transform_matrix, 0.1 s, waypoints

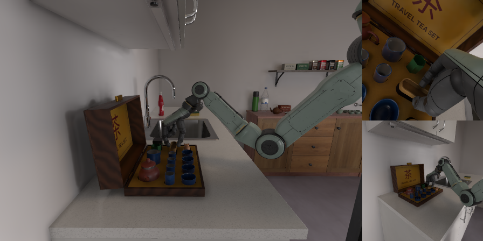R 687 -203 62, -1 0 -100, 100 -1 -1, 12, tips 20 34 148, 21 76 150, 8 54 76, -13 52 67. Base. Camera 628 582 354, 3 -97 -23, -100 -3 0
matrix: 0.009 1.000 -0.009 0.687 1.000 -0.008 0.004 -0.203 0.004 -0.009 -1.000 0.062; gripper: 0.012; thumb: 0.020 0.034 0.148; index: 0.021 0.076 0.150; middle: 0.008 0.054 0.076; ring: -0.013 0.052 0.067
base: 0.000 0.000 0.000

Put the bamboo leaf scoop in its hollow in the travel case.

matrix: -0.009 1.000 -0.026 0.686 1.000 0.009 0.014 -0.204 0.014 -0.026 -1.000 0.050; gripper: 0.000; thumb: 0.020 0.046 0.145; index: 0.022 0.064 0.146
